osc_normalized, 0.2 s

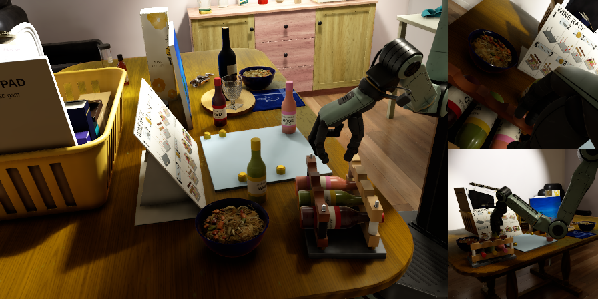R 610 93 167, 0 -1 -100, 83 -56 1, 36, tips 19 29 149, 31 83 150, 8 83 150, -13 48 80. Base. Camera 1233 747 666, -39 -79 -47, -88 47 -6

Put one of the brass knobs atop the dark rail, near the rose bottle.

[0.030, -0.293, 0.009, -0.007, 0.004, -0.023, 0.38, 0.000, 0.000, 0.000, 0.000, 0.000, 0.000, 0.000, 0.000, 0.000, 0.000, 0.000, 0.000, 0.000, 0.000, 0.000]
